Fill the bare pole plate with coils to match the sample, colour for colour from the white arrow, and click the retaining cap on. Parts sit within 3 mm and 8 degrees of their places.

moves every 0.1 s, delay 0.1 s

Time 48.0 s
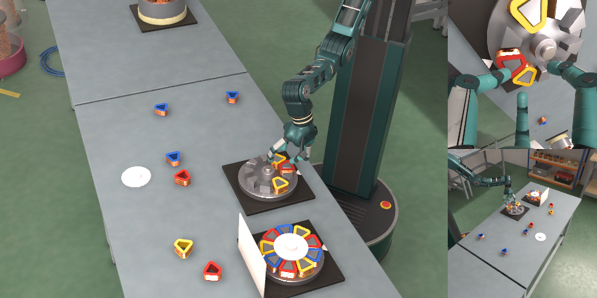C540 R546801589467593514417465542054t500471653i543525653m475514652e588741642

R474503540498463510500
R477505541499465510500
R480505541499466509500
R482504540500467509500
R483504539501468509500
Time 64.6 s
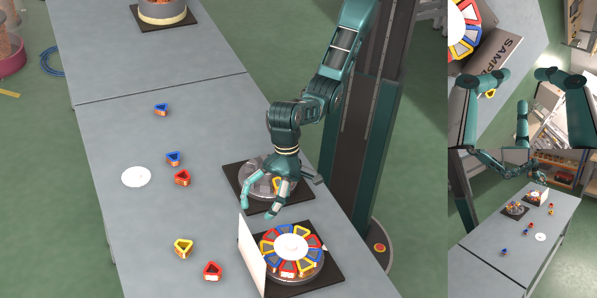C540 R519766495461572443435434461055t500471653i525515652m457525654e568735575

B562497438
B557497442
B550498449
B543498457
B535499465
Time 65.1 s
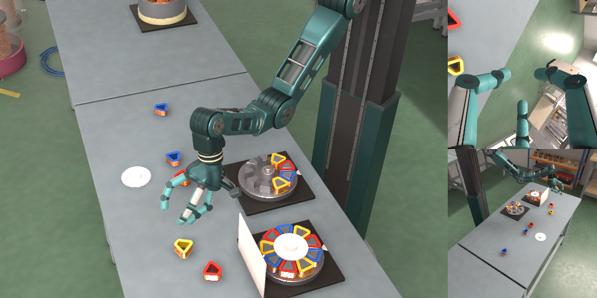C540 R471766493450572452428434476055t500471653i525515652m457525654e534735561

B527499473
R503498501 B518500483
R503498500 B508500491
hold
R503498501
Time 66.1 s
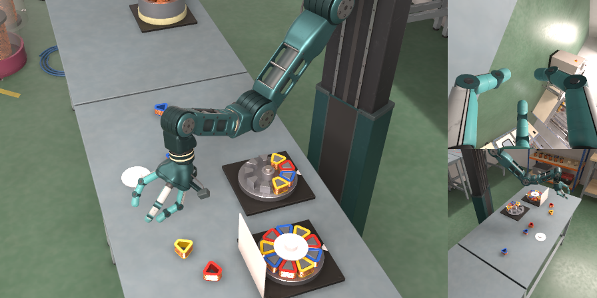C540 R455766495446572456427434481055t500471653i525515652m457525654e521735557

hold
R505508503502499498500
R509519505504498496500
R513531508506498494500
R516538510507497493500
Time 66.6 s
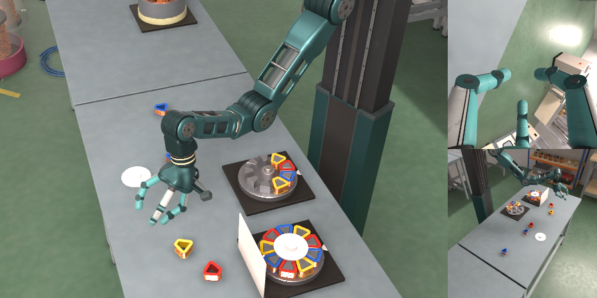C540 R458771496450576458425438477055t500471653i525515652m457525654e521736557

R520543513509496492500
R522546515510496491500
R524545517511496490500
R524544518511496490500
R521538516510496492500
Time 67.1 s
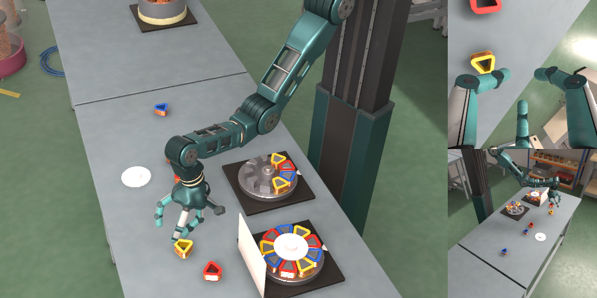C540 R470795504466589469418456463055t500471653i525515652m457525654e524739559

R517531514508497494500
R513522510505498495500
R509515507503498497500
R504507503
R502502501
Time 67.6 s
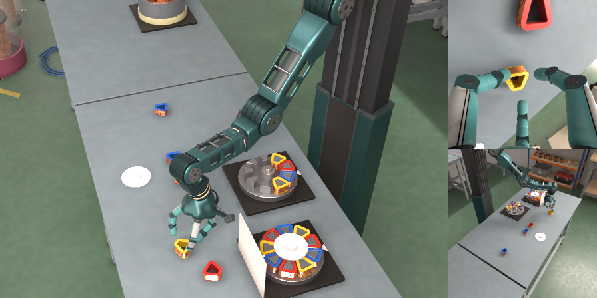C540 R477808510476594478417468455055t500471653i525515652m457525654e525740559

R500500500
hold
Rt500510500i491495500m490506499
Rt500515500i491495502m488507499
Ri491495501
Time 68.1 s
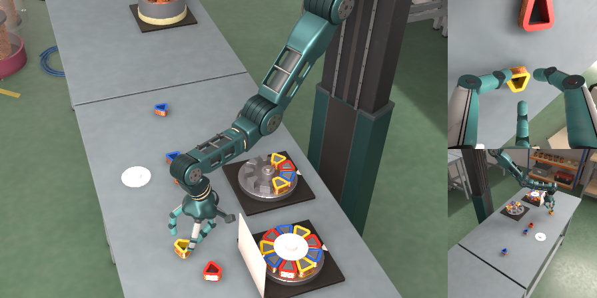C540 R478809510476594478417468454052t500477653i522512653m453527653e525740559

Ri492496499
hold
hold
hold
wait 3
R501506498500501499500
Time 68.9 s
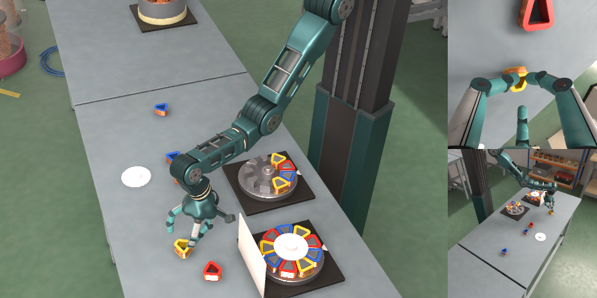C540 R477809510476594478417468455044t500486653i512507652m445531653e525740559

R502512497
R501516498
R500518500
R499515501
R498509501
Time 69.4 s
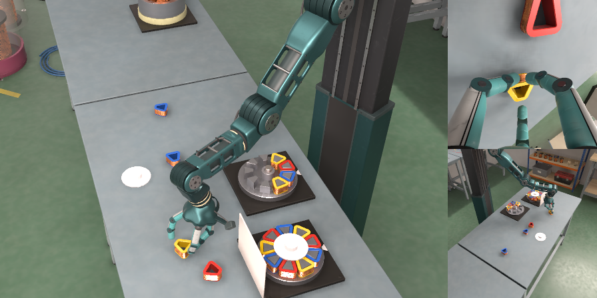C540 R478815509477595478416469455044t500486653i512507652m445531653e524738557

R498504501
hold
hold
hold
Rm519489500
hold
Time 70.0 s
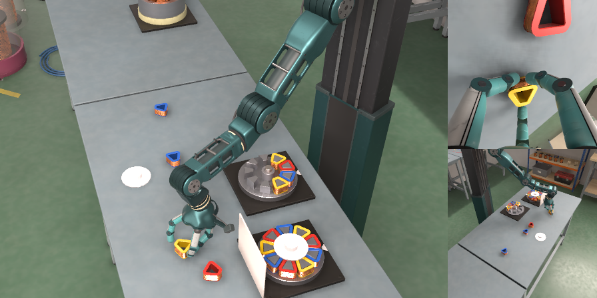C540 R477817510476595478416469455044t500486653i512507652m445531653e523737556

Rm517490500
Rm517490498
Rm518489497
Rt500501499i498499500
hold
Rt500502499i497498500
Ri496498499
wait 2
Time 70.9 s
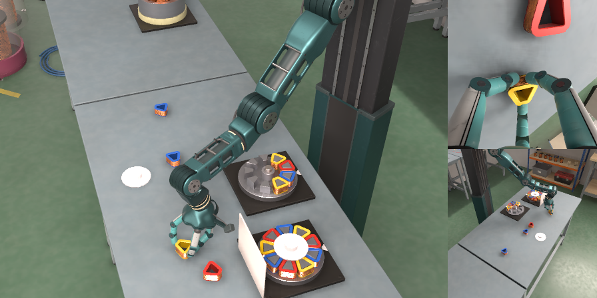C540 R477817510476595478416469455036t500485653i512507653m457525654e523737557

hold
hold
R500501500
hold
R500501499
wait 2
R499493498500504501500
R497485496500508502500
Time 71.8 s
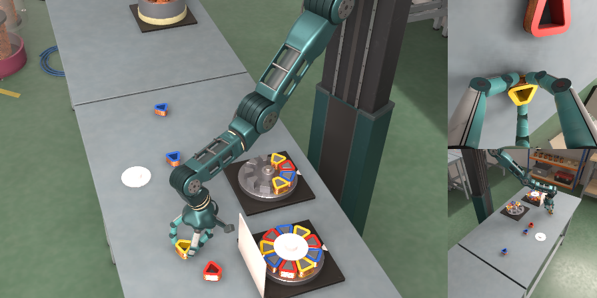C540 R477817510476595478416469456036t500485653i512507653m457525654e523736556

R496476495499513502500
R496472497498517503500
R501473503497520503500
R506478512497523502500
R512485523498527501500
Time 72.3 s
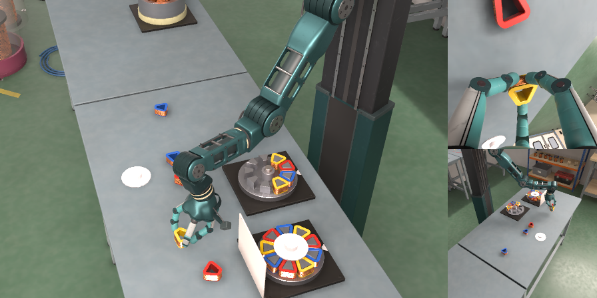C540 R476805509466593484408464483036t500485653i513507653m457525654e527742560

R517492532499531500500
R522497541500535499500
R524499546500537498500
R526499548500538498500
R525498548500539497500
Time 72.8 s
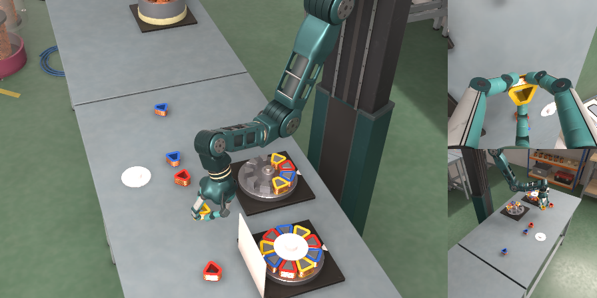C540 R487801530464593505415465540036t500485653i513507653m457525654e541754574

R525498546500539497500
R523499544500539498500
R521499542501539498500
R519498540501540498500
R518498537500540499500
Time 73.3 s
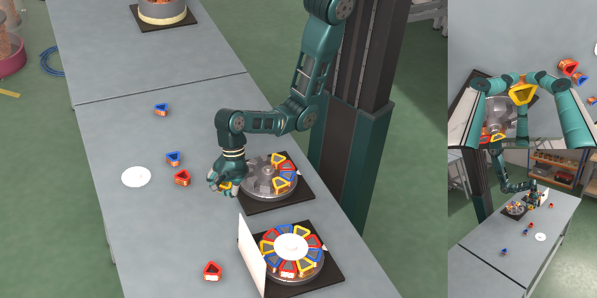C540 R500800554480595526462468587036t500485653i513507653m457525654e556761589

R517499536500539500500
R516500535500539501500
R515501533500538501500
R514502528500533501500
R513503523501527500500
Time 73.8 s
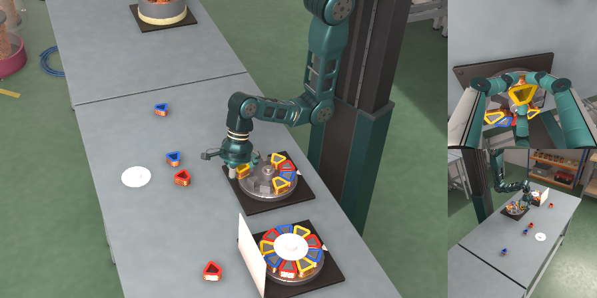C540 R510800573502595531528470591036t500485653i513507653m457525654e568763598

R511503517501520500500
R507503511501513500500
R504501506500507500500
R501500502500502500500
R500500500
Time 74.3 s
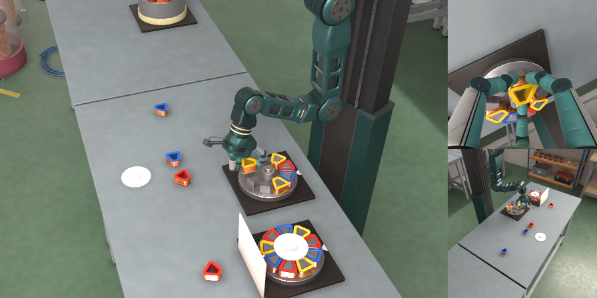C540 R515801579510595530552470580036t500485653i513507653m457525654e575762601

hold
R500500500501500500500
R500501500502500501500
R500503500503499501500
R501503500
R500502500501500500500
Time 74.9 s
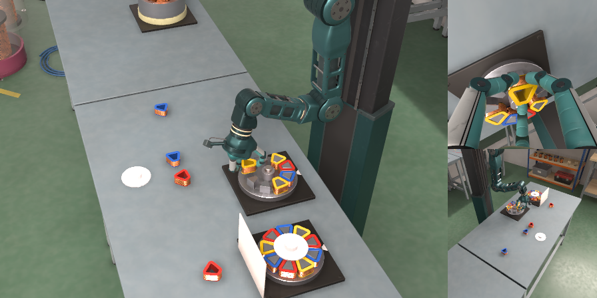C540 R514802579509594533552468579036t500485653i513507653m457525654e575762601

R500503500
R500504500
R500505500
R500505500
R500508500
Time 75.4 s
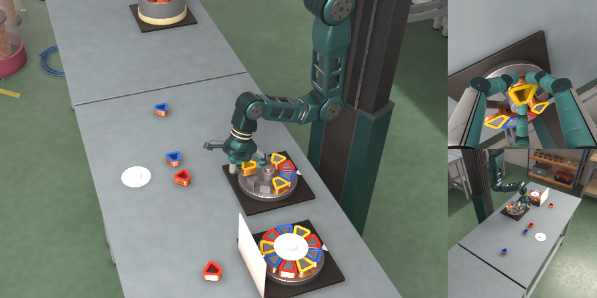C540 R514804579509594533552467579036t500485653i513507653m457525654e576762601

R500510500
R500511500
R500510500
R500506500
hold
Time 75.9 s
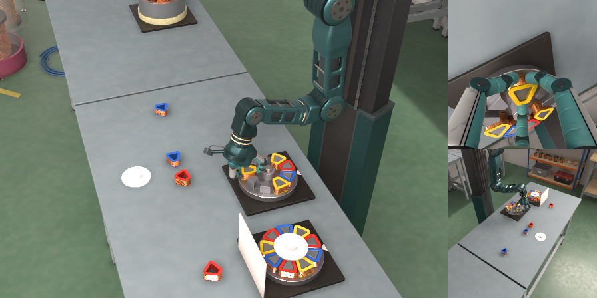C540 R514809579509594533552467579036t500485653i513507653m457525654e577762602

hold
Rt500487499i508505499m500500501
Rt500490497m500500501
Rt500490496i508505499m501500500
Rt500490500i511506500
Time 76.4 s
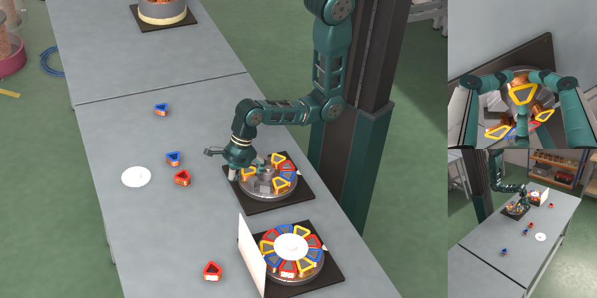C540 R514810579509594533552467579047t500476650i519511652m456525654e577762602

Rt500494502i506504501
Rt500498503i503502502
Ri499500501
hold
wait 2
R501497500
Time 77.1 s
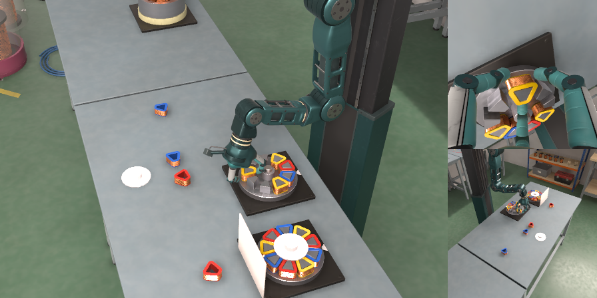C540 R514810579509594533552467579056t500470652i525514654m456525654e577762602

R502494500
R501490500
R499488501500498500500
R494489504501490500500
R488492507502481499500i500500499
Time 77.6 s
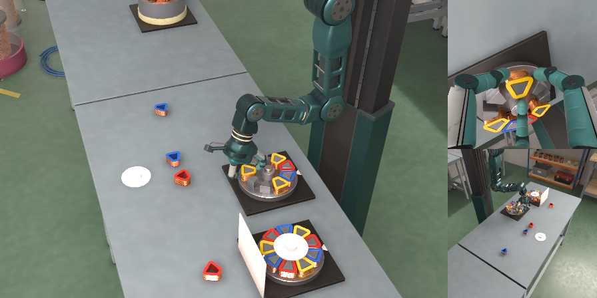C540 R514805580508594534550467580055t500470652i525514654m457525654e577762602

R483494510503471499500
R480496513503464499500
R479498513503462500500
R479500513503461501500
R478502513504461502500i501500500
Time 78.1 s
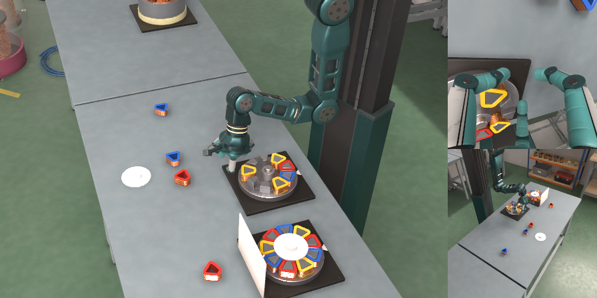C540 R504803586487592537497462593055t500470652i525514653m457525654e572762599

R475503512504461504500
R472503511505462505500
R471503512506463506500
R469503512507463507500
R468503512508463507500
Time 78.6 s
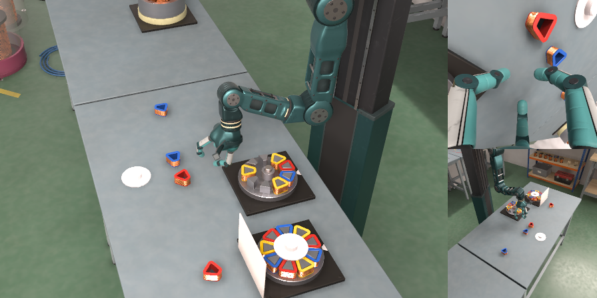C540 R490804593457587525442452566055t500470652i525515653m457525654e568763598

R467502513509463505500
R467502514511463504500
R468503514512463501500
R470504514512463499500
R472503513511463496500
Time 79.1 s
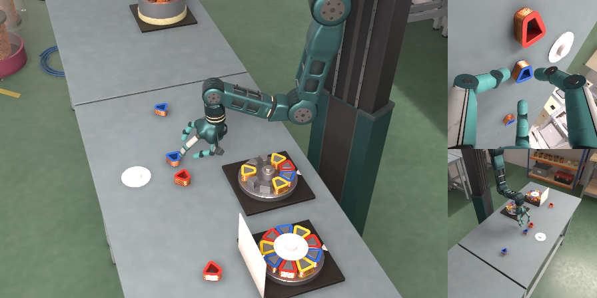C540 R472806600441581504419441506055t500470652i525515653m457525654e558762598

R475503513511463493500
R479503513511464490500
R483503513509465489500
R487503512507469489500
R492502510506475490500
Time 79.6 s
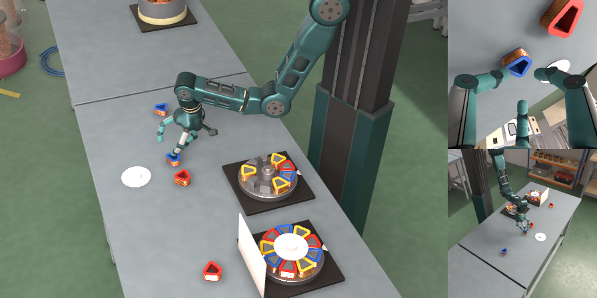C540 R461808607459590484428458444055t500470652i525515653m457525654e539757600

R496501507504482492500
R498500505503488494500
R499499502502494497500
R500499500
R501500499500500500500
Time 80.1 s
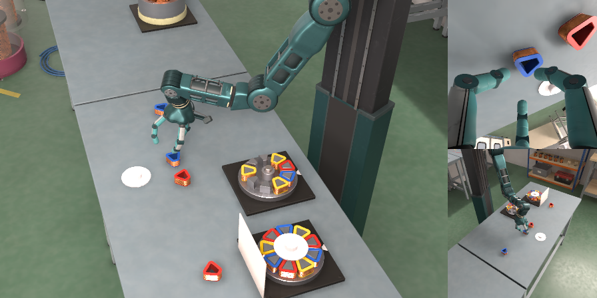C540 R459809610475595481441469426055t500470652i525515653m457525654e529753601

hold
R500500500
hold
Rt500515500i514508500m515491499
Ri517510502m511494502
Rt500512500i518510502m510494502
Ri517510500m511494501
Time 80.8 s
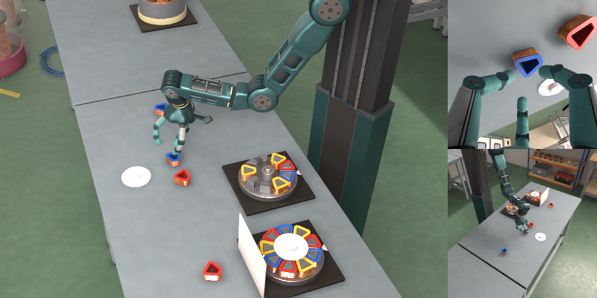C540 R460809610474595481441469426049t500481653i535520654m466519654e529753601

Ri514508498m513493499
Rm514492498
Rm513493498
Rm509495498
hold
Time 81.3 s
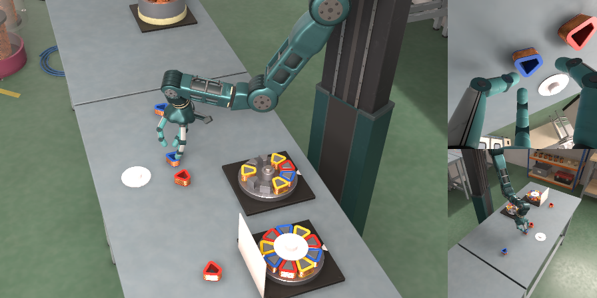C540 R459809609474595481441469426047t500486653i554531653m483510654e529753601

hold
R500506501
R499512502
R499516502
R500517500
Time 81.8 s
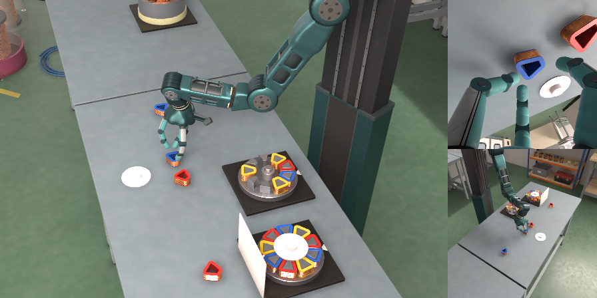C540 R459811610475595480441469426044t500486653i554531653m488507653e529753601

R501515498
R501510498
R501505499
hold
R500500499
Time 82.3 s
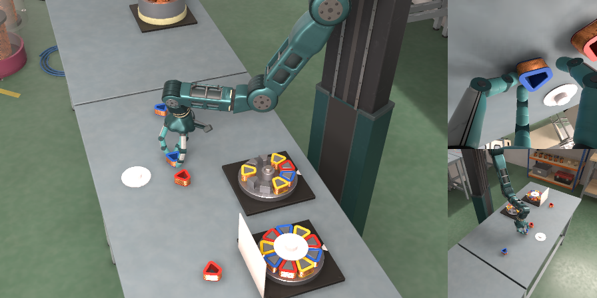C540 R459818609474595481441469426044t500486653i554531653m488507653e529753601

hold
hold
hold
R500499500
hold
hold
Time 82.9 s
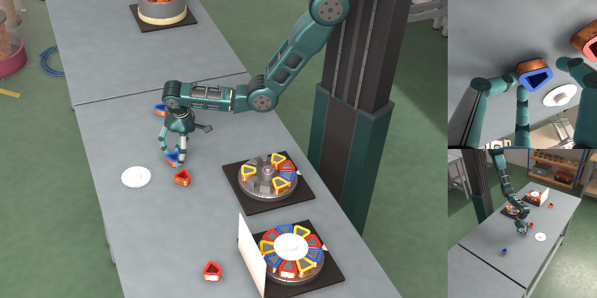C540 R459818609474595481441469426044t500486653i554531653m488507653e529753601

hold
Ri481489500
Ri482489500
Ri483490500
Ri483490499
Rt500501499i482490497
Rt500502499i483490497m501500499
Rt500503498
